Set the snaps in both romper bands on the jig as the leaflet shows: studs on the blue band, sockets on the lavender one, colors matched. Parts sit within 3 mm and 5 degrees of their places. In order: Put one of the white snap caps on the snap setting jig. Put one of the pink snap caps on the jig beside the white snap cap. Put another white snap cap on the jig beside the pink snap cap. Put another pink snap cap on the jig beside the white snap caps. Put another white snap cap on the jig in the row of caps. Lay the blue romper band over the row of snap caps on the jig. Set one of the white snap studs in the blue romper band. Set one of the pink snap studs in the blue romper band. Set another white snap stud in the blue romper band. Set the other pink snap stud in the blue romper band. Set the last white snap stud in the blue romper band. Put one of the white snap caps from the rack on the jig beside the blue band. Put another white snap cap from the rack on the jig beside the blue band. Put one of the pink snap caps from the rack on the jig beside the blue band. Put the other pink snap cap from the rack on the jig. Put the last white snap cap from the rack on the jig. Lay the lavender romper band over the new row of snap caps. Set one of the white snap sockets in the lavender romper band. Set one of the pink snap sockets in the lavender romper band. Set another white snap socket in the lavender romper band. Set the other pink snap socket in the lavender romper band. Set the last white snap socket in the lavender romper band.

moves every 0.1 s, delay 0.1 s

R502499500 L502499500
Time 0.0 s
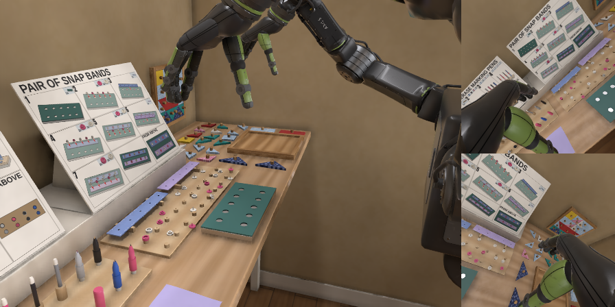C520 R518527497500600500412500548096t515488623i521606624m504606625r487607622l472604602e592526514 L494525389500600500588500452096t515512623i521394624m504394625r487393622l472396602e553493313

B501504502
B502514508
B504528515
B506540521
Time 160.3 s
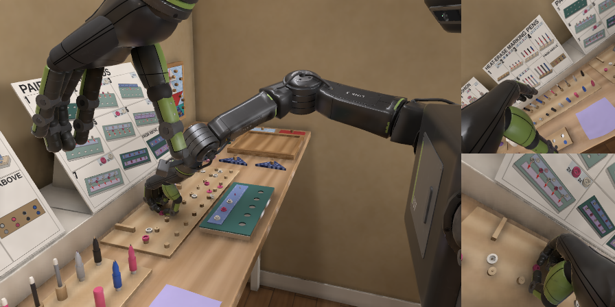C520 R461606440500600500414500550002t518534606i518558607m507543571r490540563l479539557e545537469 L475525335500600500594500466096t515512623i521394624m504394625r487393622l472396602e545494268

Rm500500497r500501498l500500498
hold
R501499501m500501498r499501498l500501498
R501497500
R501494500
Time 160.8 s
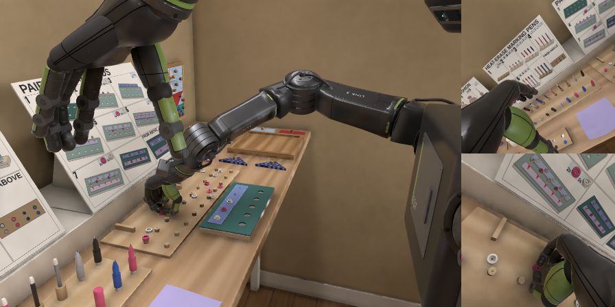C520 R461605440500600500414500550002t518534606i518557608m507543567r490541560l479540555e545537469 L475525335500600500594500466096t515512623i521394624m504394625r487393622l472396602e545494268

R501491500
R501490501
R503487502
R505485503500501500500
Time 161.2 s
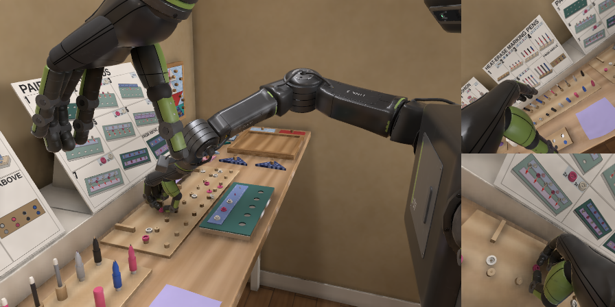C520 R461603440500600500413500550002t518534606i518557608m507544566r490541559l478541553e545536469 L475525335500600500594500466096t515512623i521394624m504394625r487393622l472396602e545494268

R509482505500502500500
R514481507500502500500
R521486510500502500500
R527495511500503500500
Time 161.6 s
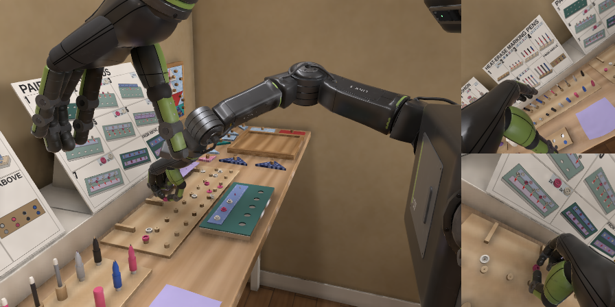C520 R464596442500600500415500552002t518534606i518557608m507544566r490541559l478541553e549532472 L475525335500600500594500466096t515512623i521394624m504394625r487393622l472396602e545494268

R530499513500503500500
R530499513500503499500
R530498513500503499500
R529498512500503500500
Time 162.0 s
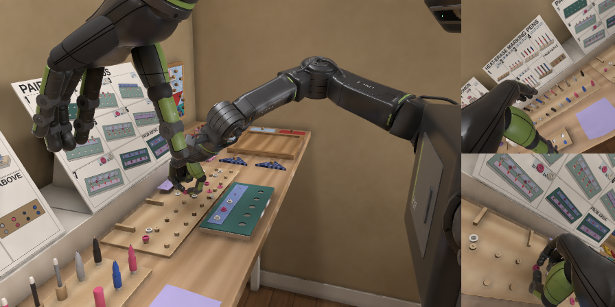C520 R476595447500600500417500556002t518534606i518557608m507544566r490541559l478541553e557530479 L475525335500600500594500466096t515512623i521394624m504394625r487393622l472396602e545494268

R529498513500503500500i501496499r500501500
R529498514500503499500
R529499515500503499500
R529500515500503500500
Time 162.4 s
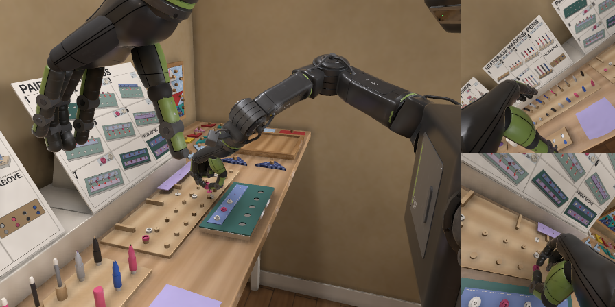C520 R489594453500600500420500559002t518534606i519557608m507544566r490542559l478541553e567529486 L475525335500600500594500466096t515512623i521394624m504394625r487393622l472396602e545494268

R528500514500504500500
R528501513500504499500
R522502509
R513503505500501500500e510499504
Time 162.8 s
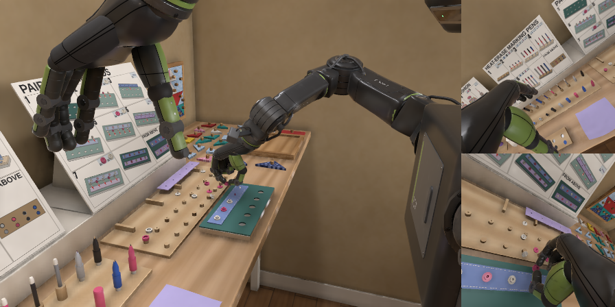C520 R501595459500600500423500564002t518534607i519557608m507544566r490542559l478541553e577530492 L475525335500600500594500466096t515512623i521394624m504394625r487393622l472396602e545494268

R506502502500501500500
hold
R501500500
hold
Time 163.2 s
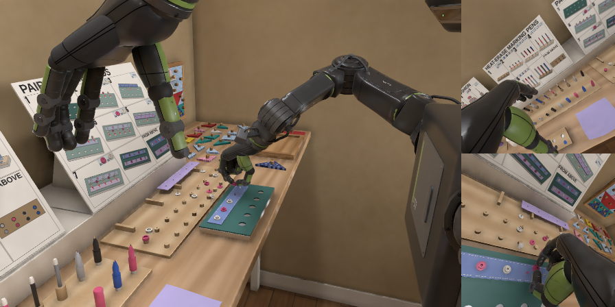C520 R504596460500600500424500565002t518534607i519557608m507544566r490542559l478541553e580530493 L475525335500600500594500466096t515512623i521394624m504394625r487393622l472396602e545493268

hold
R501501499
R501503499
R501504499
R501505499
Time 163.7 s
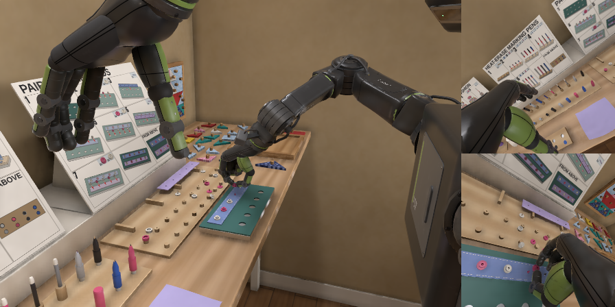C520 R505597460500600500424500565002t518534607i519557608m507544566r490542559l478541553e580531493 L475525335500600500594500466096t515512623i521394624m504394625r487393622l472396602e545493268

R501505498
R501505498
R501505499
R501504499
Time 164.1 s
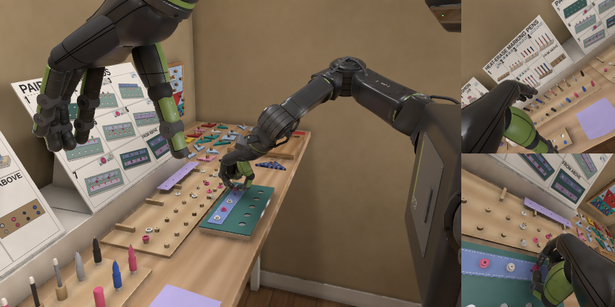C520 R505599459500600500424500565002t518534607i519557608m507544566r490542559l478541553e579532493 L475525335500600500594500466096t515512623i521394624m504394625r487393622l472396602e545493268

R500503499
hold
hold
hold
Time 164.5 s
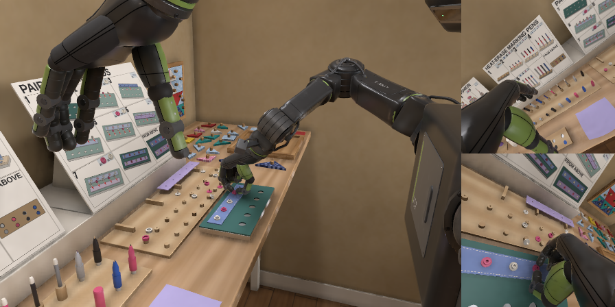C520 R504601459500600500424500565002t518534607i519557608m507544566r490542559l478541553e578533493 L475525335500600500594500466096t515512623i521394624m504394625r487393622l472396602e545493268

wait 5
R501499501
hold
hold
hold
R502499500
hold
R502500500
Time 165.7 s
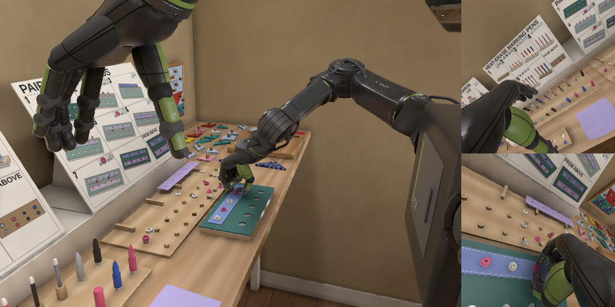C520 R505601459500600500424500565002t518534607i519557608m507544566r490542559l478541553e579533493 L475525335500600500594500466096t515512623i521394624m504394625r487393622l472396602e545493268

R501500500
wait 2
R501499500
hold
R501500500
R500501500
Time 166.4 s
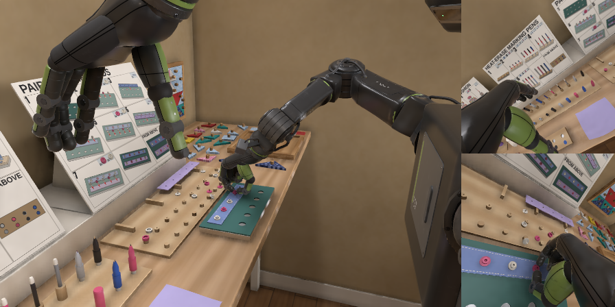C520 R505601460500600500424500565002t518534607i519557608m507544566r490542559l478541553e579533493 L475525335500600500594500466096t515512623i521394624m504394625r487393622l472396602e545493268

R501502500
R501502500
R501502500
R501501500
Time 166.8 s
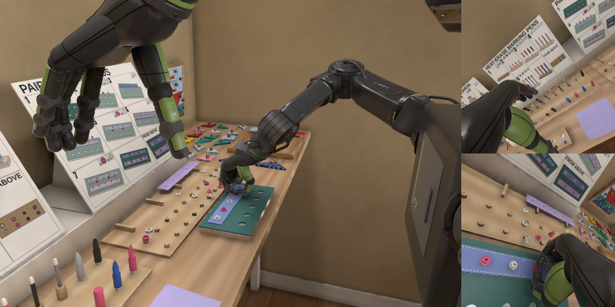C520 R505602460500600500424500565002t518534607i519557608m507544566r490542559l478541553e579533493 L475525335500600500594500466096t515512623i521394624m504394625r487393622l472396602e545493268

R501501499
Rt500503500i500498499
R501499500
hold
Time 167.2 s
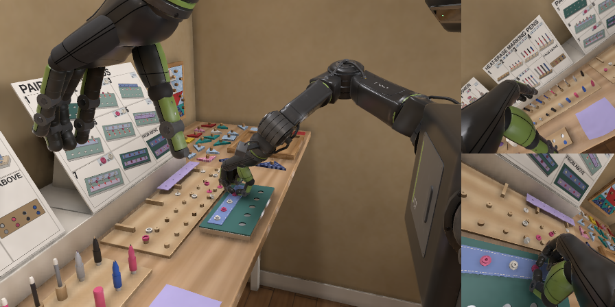C520 R505603460500600500424500565000t517536605i519555607m507544566r490542559l478541553e578533493 L475525335500600500594500466096t515512623i521394624m504394625r487393622l472396602e545493268

Ri500497499
Rt501502499
hold
hold
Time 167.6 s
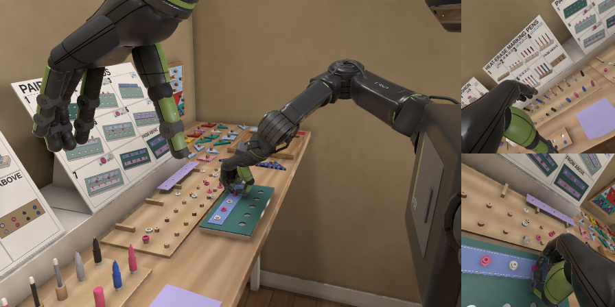C520 R505602460500600500424500565000t517536606i519555608m507544566r490542559l479541553e579533494 L475525335500600500594500466096t515512623i521394624m504394625r487393622l472396602e545493268

hold
Rt500501499i500499499
Rt500499500i500501500
Rt500497500i500503500
Rt500495501i499505500
Rt500492502i499508500m500500503r500499502l500499502
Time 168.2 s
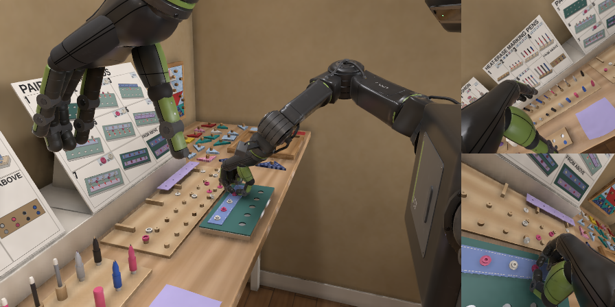C520 R505603460500600500424500565000t517535605i519556607m507544566r490542559l479541553e579533494 L475525335500600500594500466096t515512623i521394624m504394625r487393622l472396602e545493268

Rt500492503i499506500m500499505r500499505l500499504
Rt500493501m500500506l500499505
R501499499t500500499m499500505r500499504
R501497499t500502499r500499503l500500502
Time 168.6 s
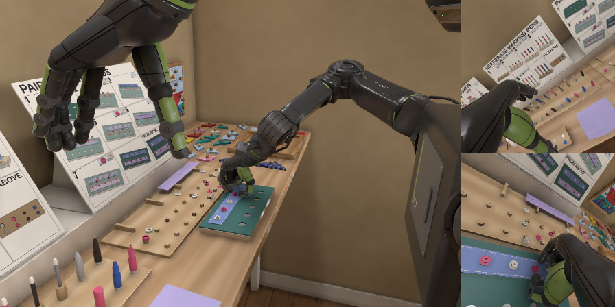C520 R505603460500600500424500565011t517527607i518564608m507544572r490541563l479539558e579533494 L475525335500600500594500466096t515512623i521394624m504394625r487393622l472396602e545493268

R501494500t500503500l500500501
R501491500t500502500i500499500m500500501
R501490500
R500493500
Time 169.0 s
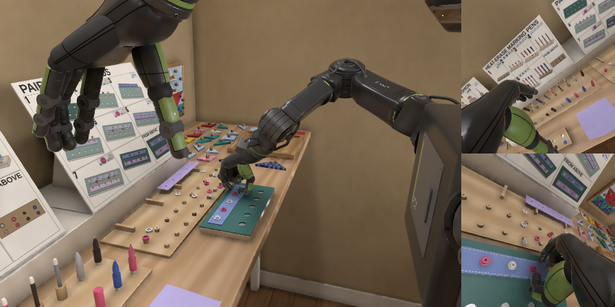C520 R505600459500600500424500565008t517530606i518564608m506544574r490540566l479539559e579533494 L475525335500600500594500466096t515512623i521394624m504394625r487393622l472396602e545493268

R500496500
hold
hold
R499499506500504500500
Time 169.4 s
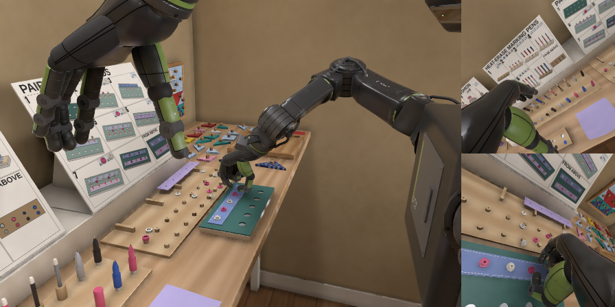C520 R505599460500600500424500565008t517531606i518563608m506543574r490540566l479539559e579532493 L475525335500600500594500466096t515512623i521394624m504394625r487393622l472396602e545493268

R498499513500508500500t500501499i500498499
R496499522500512500500t500499500i500499500
R495499528500515500500t500502499i500498499m500500499r500500499
R494499530500517500500t500500501i500500501m500500501r501500500
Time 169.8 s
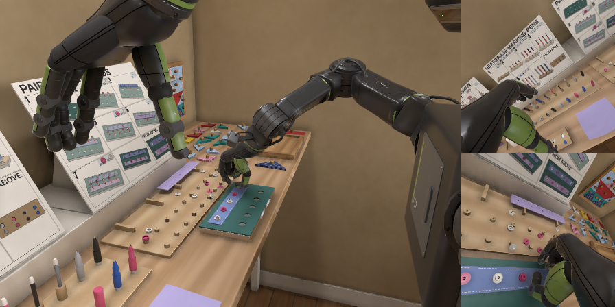C520 R503599467501600500433500575007t517531606i518562607m506543574r490540566l479539559e579532494 L475525335500600500594500466096t515512623i521394624m504394625r487393622l472396602e545493268

R494499530501517500500
R494498529501517501500i500501500m500500501r500500501
R495499528500517501500
R495499529500517500500
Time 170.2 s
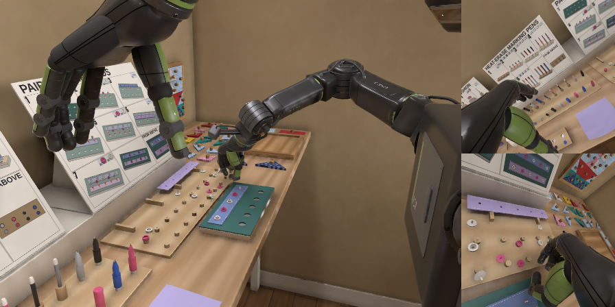C520 R500599480500600500455500589007t517531607i518563608m506543574r490540566l479539559e578533493 L475525335500600500594500466096t515512623i521394624m504394625r487393622l472396602e545493268

R494498530501517500500
R494497531501517500500
R494498530500517500500
R494500528500516500500e488500494
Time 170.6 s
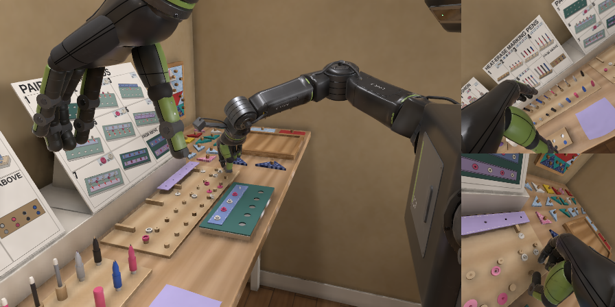C520 R497599493500600500479500598007t517531607i518563607m506543574r490540566l479539559e575534492 L475525335500600500594500466096t515512623i521394624m504394625r487393622l472396602e545493268

R494502525501515501500
R496504517501510501500
R499507508
R501505502
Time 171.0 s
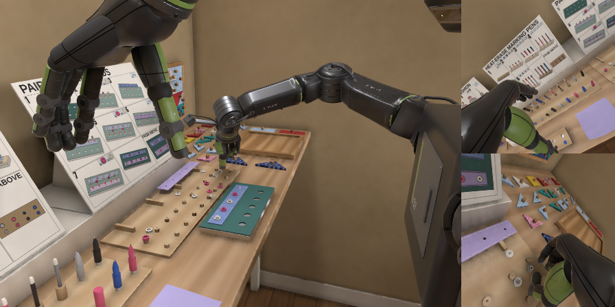C520 R495600502500600500497500600007t517531607i518563607m506543574r490540566l479539559e570535490 L475525335500600500594500466096t515512623i521394624m504394625r487393622l472396602e545493268

hold
hold
hold
hold
R500501501
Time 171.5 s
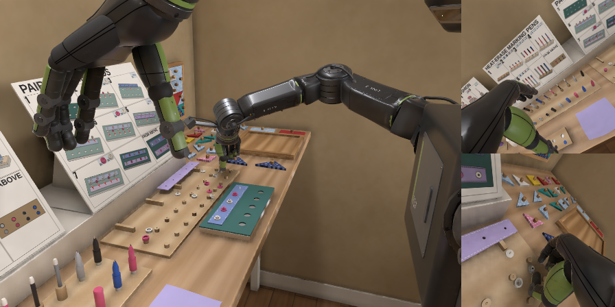C520 R495602502500600500497500600007t517531607i518563607m506543574r490540566l479539559e570536490 L475525335500600500594500466096t515512623i521394624m504394625r487393622l472396602e545494268

R499503501
R499505501
R500505500
R500505500
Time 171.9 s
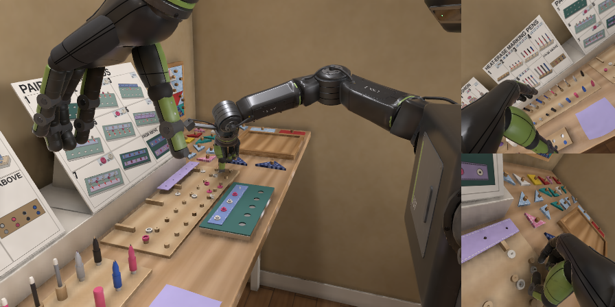C520 R495603503500600500497500600007t517531607i518563607m506543574r490540566l479539559e569537490 L475525335500600500594500466096t515512623i521394624m504394625r487393622l472396602e545494268

R501504500
R501503500
hold
hold
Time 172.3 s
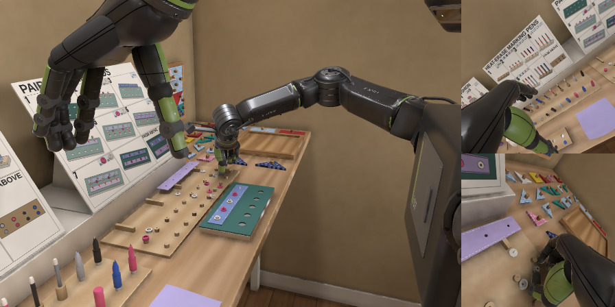C520 R495605503500600500497500600007t517531607i518563607m506543574r490540566l479539559e569538490 L475525335500600500594500466096t515512623i521394624m504394625r487393622l472396602e545494268

Rt500504500i500497501
Rt500505500i500495501
hold
Ri501495500
Rt500498499i500499499
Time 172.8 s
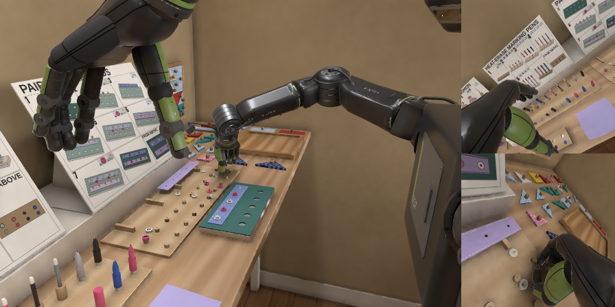C520 R495605503500600500497500600001t517535607i518559608m506543574r490540566l479539559e569538490 L475525335500600500594500466096t515512623i521394624m504394625r487393622l472396602e545493268

Rt501499498i501497498m500500499r500500499
Rt501501498m500500497r500500497l500500497
R501500500i500496499
Ri500497499m500500497r500500497
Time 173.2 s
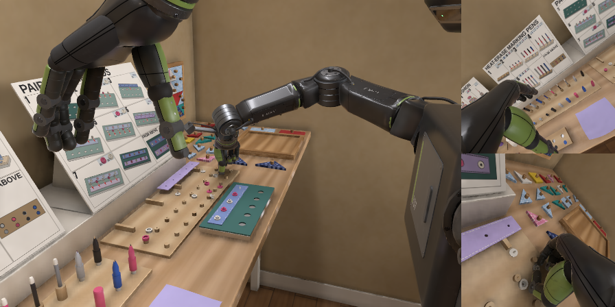C520 R495605503500600500497500600002t518534606i519558607m506543573r490540565l479539559e569538490 L475525335500600500594500466096t515512623i521394624m504394625r487393622l472396602e545494268

R501501499m500500497r500500497l501501498
Rm500500497l501501498
R501501500t500502499m500500497r500501498
Rm500500497r500501498l500500498
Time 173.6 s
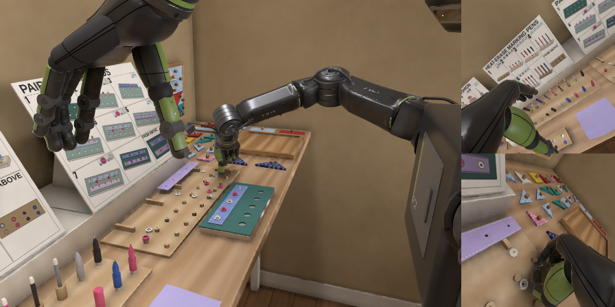C520 R495605503500600501497499600001t518534606i518558608m506543569r490540561l479540555e569538490 L475525335500600500594500466096t515512623i521394624m504394625r487393622l472396602e545493268

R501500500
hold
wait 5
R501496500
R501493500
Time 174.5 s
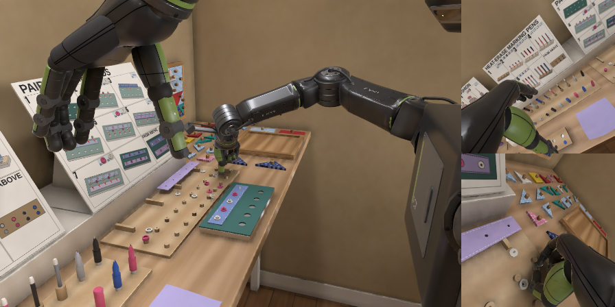C520 R495605503500600500497500600001t518534606i518558608m506543566r490541560l479540553e569538490 L475525335500600500594500466096t515512623i521394624m504394625r487393622l472396602e545493268

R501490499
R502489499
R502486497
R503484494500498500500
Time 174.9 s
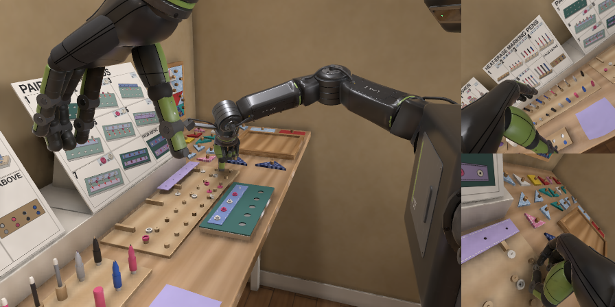C520 R495602503500600500497500600001t518534606i518558608m506543566r490541560l479540553e570536490 L475525335500600500594500466096t515512623i521394624m504394625r487393622l472396602e545493268

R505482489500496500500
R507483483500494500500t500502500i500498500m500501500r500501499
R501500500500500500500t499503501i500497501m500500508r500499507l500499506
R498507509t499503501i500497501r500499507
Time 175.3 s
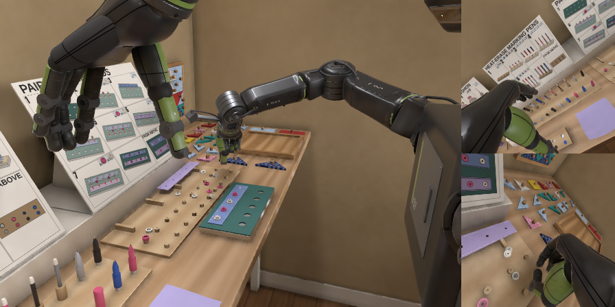C520 R496595498500600500491500600000t518536605i519555607m506543566r490541559l479540553e572533491 L475525335500600500594500466096t515512623i521394624m504394625r487393622l472396602e545493268

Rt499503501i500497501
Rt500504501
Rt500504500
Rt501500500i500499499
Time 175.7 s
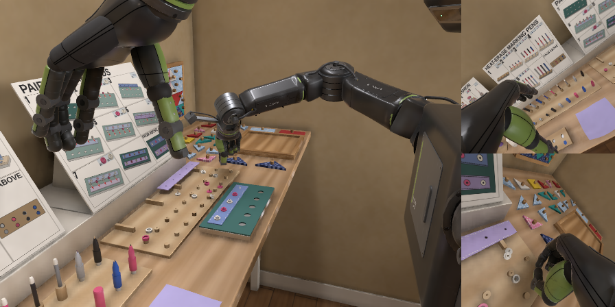C520 R496598500500600500494500600000t517539607i519552609m506543574r490540566l479539559e571534490 L475525335500600500594500466096t515512623i521394624m504394625r487393622l472396602e545493268

R499499500500503500500t500498499i500500499
R495500501500506500500t500494500i499505499
R491501502500509500500t500492501i499510500
R488501503500513500500t501492501i499510500
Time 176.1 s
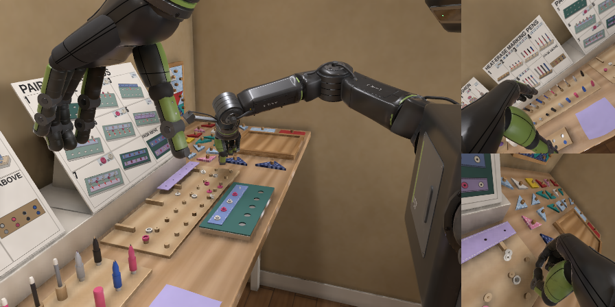C520 R495597501500600500498500600000t517538606i519553608m506543574r490540566l479539559e569534489 L475525335500600500594500466096t515512623i521394624m504394625r487393622l472396602e545493268

R487500503500515500500t500495500
R487500503500516501500t500498499
R487503503500516500500
R487506503500515500500
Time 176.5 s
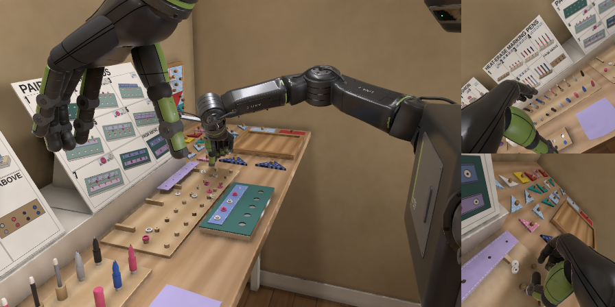C520 R489598502500600500520500598008t517531607i518563608m506543574r490540566l479539559e560536483 L475525335500600500594500466096t515512623i521394624m504394625r487393622l472396602e545493268

R489506503501512500500
R494504502501508500500
R498501501
R500499500500501501500
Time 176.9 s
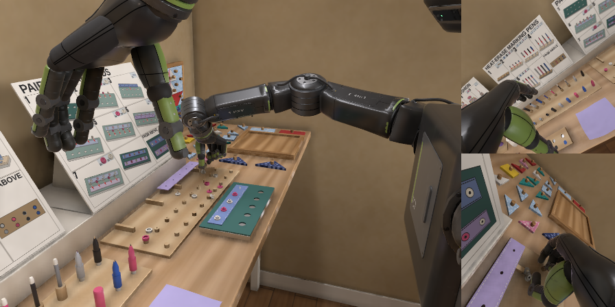C520 R484601503500600500538500593008t517531606i518563608m506543574r490540566l479539559e550540476 L475525335500600500594500466096t515512623i521394624m504394625r487393622l472396602e545494268

hold
hold
hold
R501501500
R501503500
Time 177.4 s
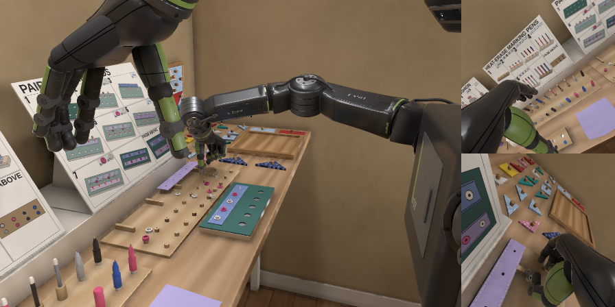C520 R484601503500600500538500592008t517531606i518563608m506543574r490540566l479539559e550541475 L475525335500600500594500466096t515512623i521394624m504394625r487393622l472396602e545494268

R501504500
R501504500
R501503500
R501502500
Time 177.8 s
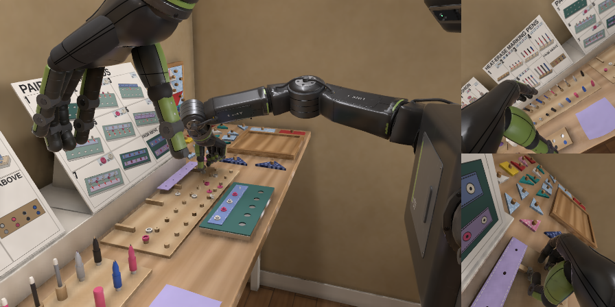C520 R483603503500600500538500592008t517531606i518563608m506543574r490540566l479539559e550542475 L475525335500600500594500466096t515512623i521394624m504394625r487393622l472396602e545494268

R501501500
hold
hold
hold
R501500499
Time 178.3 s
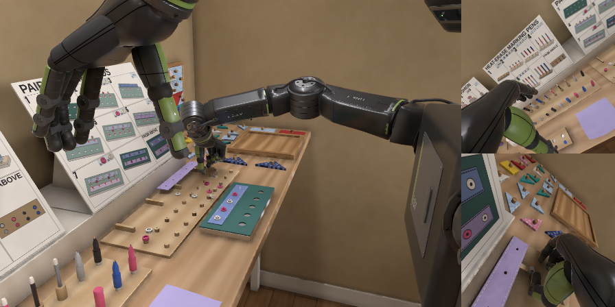C520 R483604503499600500538500592007t517531606i518563608m506543574r490540566l479539559e550542475 L475525335500600500594500466096t515512623i521394624m504394625r487393622l472396602e545494268

R501501498
R501501498
R501501497t500499501
R501501496
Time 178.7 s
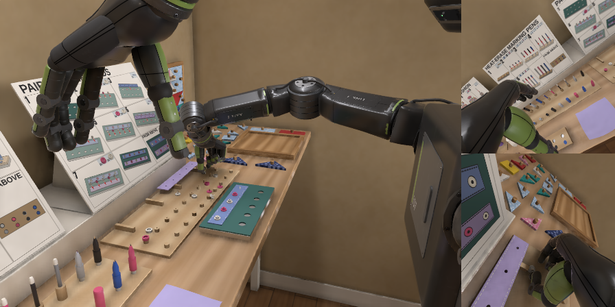C520 R483604503499600500538500592006t518532605i518563608m506543574r490540566l479539559e550542475 L475525335500600500594500466096t515512623i521394624m504394625r487393622l472396602e545494268

R502501496t500498502
R502501496
R502501497
Rt499497503
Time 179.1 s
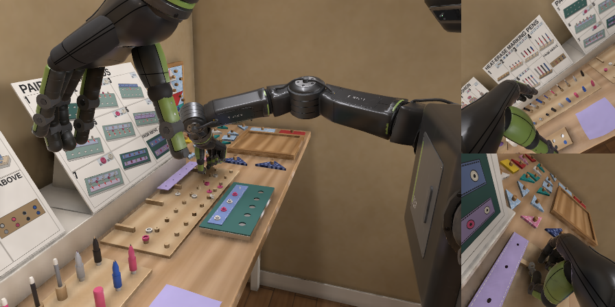C520 R484604501499600500538500592006t518532605i518563608m506543574r490540566l479539559e550542475 L475525335500600500594500466096t515512623i521394624m504394625r487393622l472396602e545494268

hold
Rt499496503
hold
R501500499
R501497499
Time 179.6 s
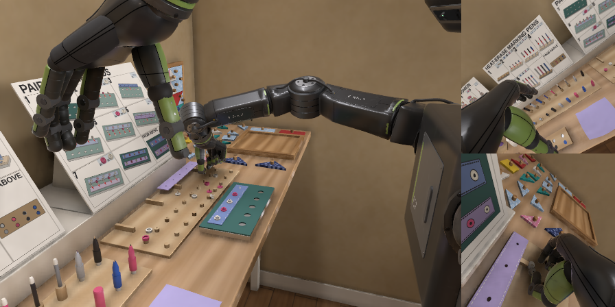C520 R484604501499600500538500592007t517531606i518563608m506543574r490540566l479539559e550542475 L475525335500600500594500466096t515512623i521394624m504394625r487393622l472396602e545493268

R501495499
R500494499
R499494498t500501499
R497496496t501502498
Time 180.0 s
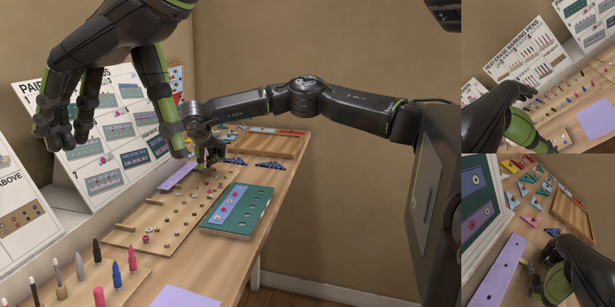C520 R483602500500600500538500592010t517529608i518563608m506543574r490540566l479539559e550541475 L475525335500600500594500466096t515512623i521394624m504394625r487393622l472396602e545494268

R497498497
R499499498
hold
hold
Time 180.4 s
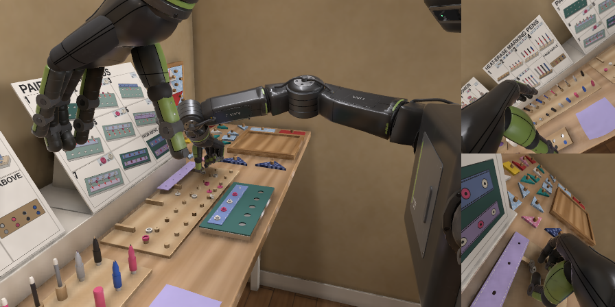C520 R482602499500600500538500592008t518530607i518563608m506543574r490540566l479539559e549541474 L475525335500600500594500466096t515512623i521394624m504394625r487393622l472396602e545494268

hold
R501500500
R501502500
R501504500
R501505500
R501504500
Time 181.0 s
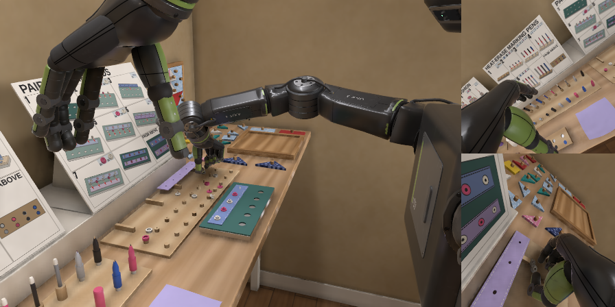C520 R482603499500600500538500592008t518530607i518563608m506543574r490540566l479539559e549542474 L475525335500600500594500466096t515512623i521394624m504394625r487393622l472396602e545494268

R500502499
R499500497
R499499495
R499499495
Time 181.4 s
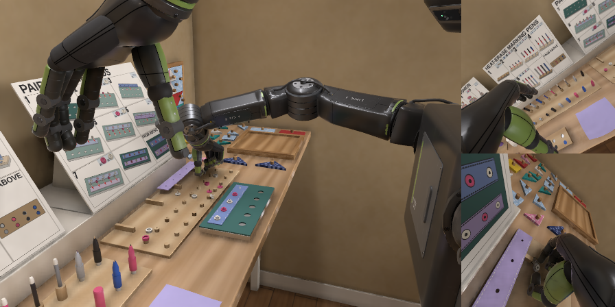C520 R482605499500600500538500592008t518530607i518563608m506543574r490540566l479539559e548542473 L475525335500600500594500466096t515512623i521394624m504394625r487393622l472396602e545494268

R499499495
R499499496
hold
hold
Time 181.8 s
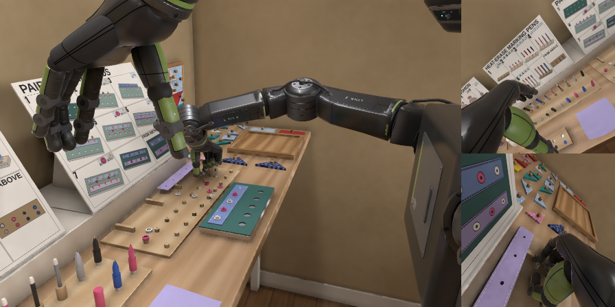C520 R481605497500600500538500592008t518530607i518563608m506543574r490540566l479539559e547543472 L475525335500600500594500466096t515512623i521394624m504394625r487393622l472396602e545494268

hold
R500498499
R499498498
R498499497
R499499496
